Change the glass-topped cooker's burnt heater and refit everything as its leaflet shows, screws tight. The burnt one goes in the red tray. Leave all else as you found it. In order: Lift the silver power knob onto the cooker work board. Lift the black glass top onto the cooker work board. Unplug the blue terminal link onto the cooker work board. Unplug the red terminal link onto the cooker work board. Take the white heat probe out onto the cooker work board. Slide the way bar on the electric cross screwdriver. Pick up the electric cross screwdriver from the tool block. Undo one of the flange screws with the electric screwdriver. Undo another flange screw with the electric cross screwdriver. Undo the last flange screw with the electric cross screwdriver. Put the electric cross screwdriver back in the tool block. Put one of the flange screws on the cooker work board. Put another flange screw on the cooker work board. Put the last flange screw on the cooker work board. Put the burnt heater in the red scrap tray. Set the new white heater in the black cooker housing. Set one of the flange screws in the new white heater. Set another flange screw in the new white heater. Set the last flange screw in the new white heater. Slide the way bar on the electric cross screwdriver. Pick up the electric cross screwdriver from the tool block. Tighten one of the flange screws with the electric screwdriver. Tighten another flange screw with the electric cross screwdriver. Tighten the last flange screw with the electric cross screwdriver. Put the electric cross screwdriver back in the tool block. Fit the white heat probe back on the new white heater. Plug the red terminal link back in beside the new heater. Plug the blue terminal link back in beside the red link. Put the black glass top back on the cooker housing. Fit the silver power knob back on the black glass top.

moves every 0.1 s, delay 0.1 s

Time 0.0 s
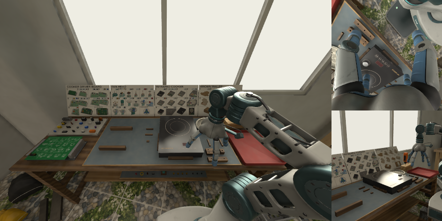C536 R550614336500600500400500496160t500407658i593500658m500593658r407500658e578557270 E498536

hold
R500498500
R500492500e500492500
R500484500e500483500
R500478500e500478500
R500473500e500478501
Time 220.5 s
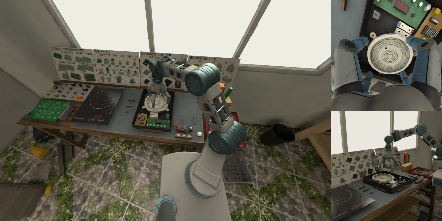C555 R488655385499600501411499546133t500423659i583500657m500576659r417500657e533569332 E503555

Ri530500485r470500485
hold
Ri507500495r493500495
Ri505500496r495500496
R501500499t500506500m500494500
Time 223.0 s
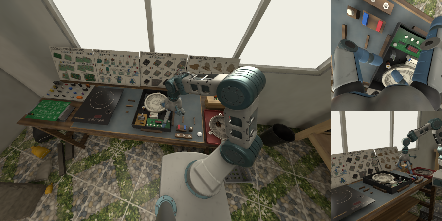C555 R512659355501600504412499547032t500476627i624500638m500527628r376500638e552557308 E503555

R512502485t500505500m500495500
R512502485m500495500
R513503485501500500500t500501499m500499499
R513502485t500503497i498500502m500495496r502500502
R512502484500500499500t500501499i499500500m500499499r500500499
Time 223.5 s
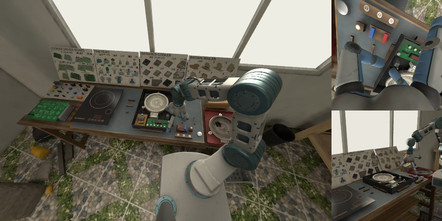C555 R519661347501600506412499548020t500481626i624500638m500520626r376500639e558554300 E503555

R512502485500500499500t500503499i498500502m500496498r502500502
R512503485t500503498i495500505m500494497r505500505
R512503484t500503498i493500506m500495497r507500506
R512505485500501500500t500497502i502500498m500502503r498500498
R511506485
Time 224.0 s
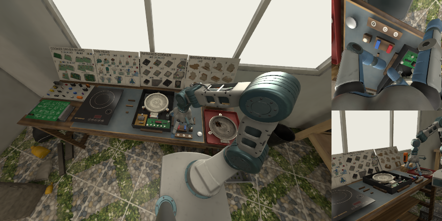C555 R525662339502600506412499548010t500485624i618500643m500514623r382500643e562552295 E503555

R510508485500500499500
R509509485500500499500i503500497
R508511487t500500501
R507513487r499500499e499502493
R505515488500500500500
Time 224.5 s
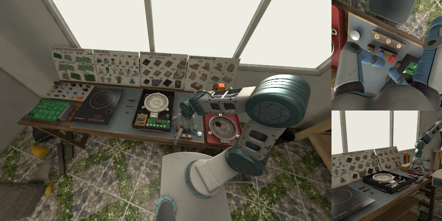C555 R530667332503600506413500549018t500481627i624500638m500519627r376500638e564551291 E503555

R503516488
R502517491
R502517492
R501516491
R501515492
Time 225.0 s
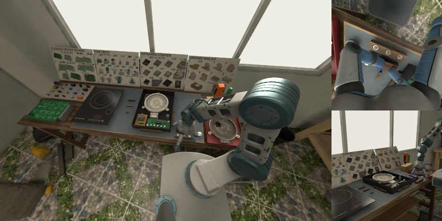C555 R531676326503600506413500549018t500481628i624500638m500519627r376500638e561554291 E503555

R501509496
hold
R500500500
hold
hold
R499509499
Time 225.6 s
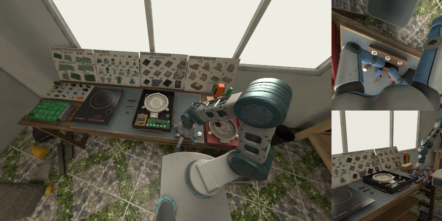C555 R531680325503600506413500549018t500481628i624500638m500519627r376500638e559555293 E503555

R499518499
R499519499
R500513499
R500507499
hold
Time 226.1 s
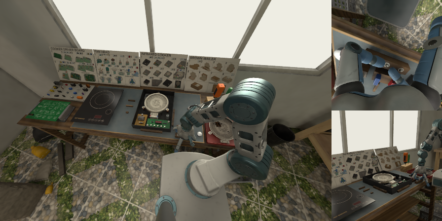C555 R531686324503600506413500549017t500482627i624500638m500518627r376500638e554558297 E503555

Rt500499501
hold
Rt500499502m500501502
Rt500504501m500496501
hold
Rt500504501m500496501
Rt500504501m500496501
Rt500504501m500496501
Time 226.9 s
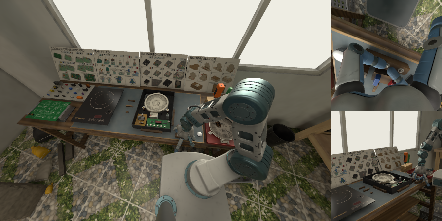C555 R531687324503600506413500549009t500486626i624500638m500514626r376500638e554558297 E503555

Rt500502501m500499501
Rt500500499i499500501m500499499r501500501
Rt500501498i495500504m500497497r506500505
Ri493500506m500496497r507500506
Ri493500506r507500506
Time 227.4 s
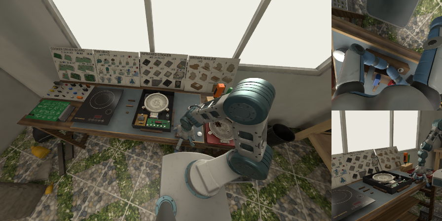C555 R531687324503600506413499549006t500488626i623500639m500513626r377500639e554558297 E503555

Ri493500505r507500505
Ri493500505r507500505
Ri493500505r507500505
Ri493500505r507500505
Ri493500505r507500505
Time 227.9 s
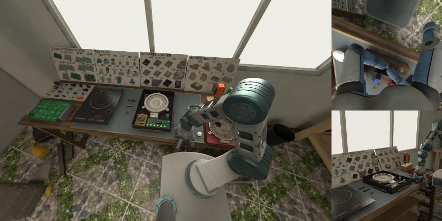C555 R531687324503600506413499549006t500488626i612500647m500513626r388500647e554558297 E503555

Ri493500504r507500504
R500498500i493500504r507500504
R500496500i493500504
R500496501i493500504r505500503
hold
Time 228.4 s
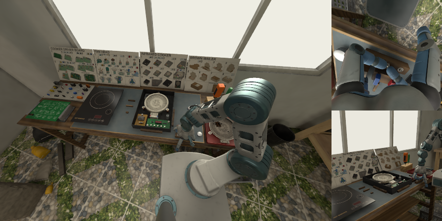C555 R531686324503600506413500549006t500487627i601500654m500513627r398500654e554557296 E503555

hold
hold
R500496499
R500493500
R497494500
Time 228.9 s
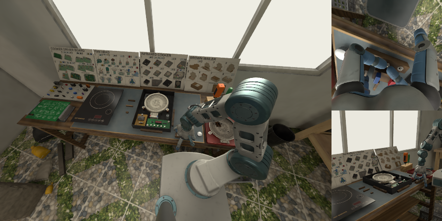C555 R531685324503600506413500549006t500487627i597500656m500513627r401500656e555557296 E503555

R494498501
R495503501
R498506500
R500505500
R500502500i501500499m500498499r499500499
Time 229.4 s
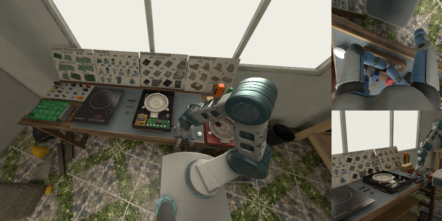C555 R529685324503600506413500549004t500488626i597500656m500512626r401500656e554557296 E503555

R500498500i504500498m500499500r497500498
R500495500i507500496r495500497
R501495500t500501500i507500496r494500497
hold
Ri504500498r496500498
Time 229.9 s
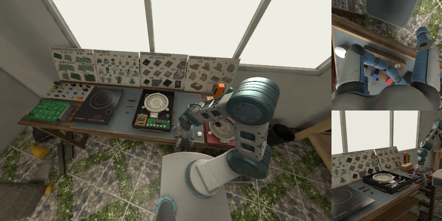C555 R529683324503600507413499549004t500488626i603500653m500511626r397500653e555556295 E503555

hold
hold
R500497500m500498499r499500499
R499492501i498500501
R499485504t500501500i499500500m500499499
R499477510i501500499r499500499
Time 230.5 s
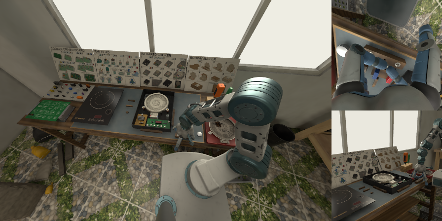C555 R529682324503600506413500549004t500489626i607500651m500511626r393500651e556556295 E503555

R498468516i504500497m500499500r497500498
R495461521500501500500i506500497r496500497
R486462525500503499500i506500496r495500497
R476469529500506499500i505500497r495500497
R465483532500509499500i504500497r496500497
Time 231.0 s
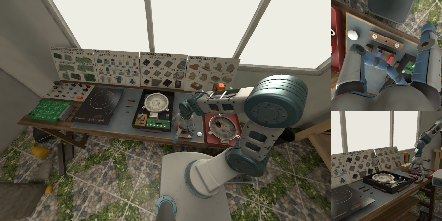C555 R525663335503600507414500551004t500489627i613500648m500512627r388500648e562552293 E503555

R458495532501511500500i506500495r497500498e471513526
R455501530501511500500r497500498e466517528
R456502529501512500500
R455503529501512500500i502500498
R455503529501511500500r498500498
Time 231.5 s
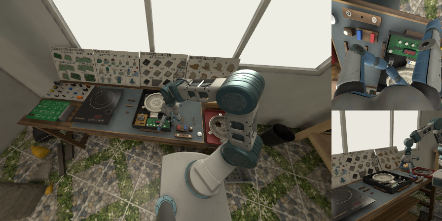C555 R506660349505600506425500566004t500489627i619500643m500512627r383500645e548558305 E503555

R455503529501511500500t500501500i501500499r497500497
R456503529501511500500
R456503529501511500500m500499499r501500500
R456502529501511500500i499500501r501500501
R455502529501512501500
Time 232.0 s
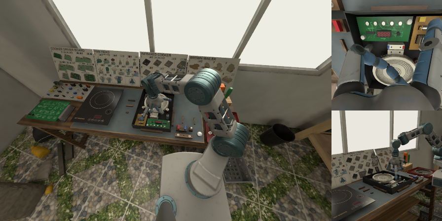C555 R482662365508600505440501580004t500489627i620500642m500512627r381500642e528567321 E503555

R456503529501511501500e461527524
R459506528501510500500i501500499
R463510525501510500500
R472519517501507500500
R484525510501504501500
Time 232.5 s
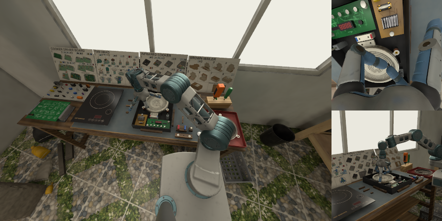C555 R460665380509600503458501591004t500489627i620500642m500512627r382500643e507581333 E503555

R494525505
R500522502
R500514500
hold
hold
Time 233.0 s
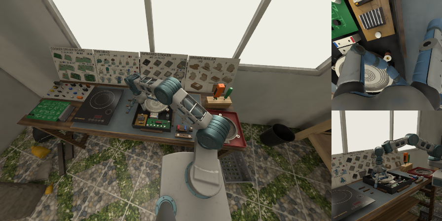C555 R455676382508600503462500592004t500489627i620500641m500512627r382500643e502588336 E503555

hold
R499504497
R498507494
R499507496
R500505500
